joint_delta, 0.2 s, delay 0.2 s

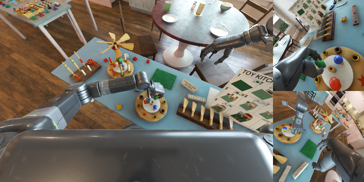R joints 41 64 -19 92 98 -90 -48, 433 -380 331, 0 0 -100, 42 91 0, 51, tips 15 14 124, 24 79 125, 6 80 125, -10 40 66, -21 39 60. L joints 48 11 -81 94 51 -55 -4, 332 -133 101, 1 0 -100, -14 99 0, 24, tips 14 -27 125, 25 -66 126, 6 -66 125, -10 -42 59, -21 -40 54. Torso joints 372. Base. Head 0 62. Camera 57 -3 705, 47 0 -89, 0 -100 0

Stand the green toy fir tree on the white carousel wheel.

R500500500500500500500501t500500500i500500500r500500499l500500500 L496502500499497508498485t502492498i499505499m500503499r500500500l501500500 B500500500
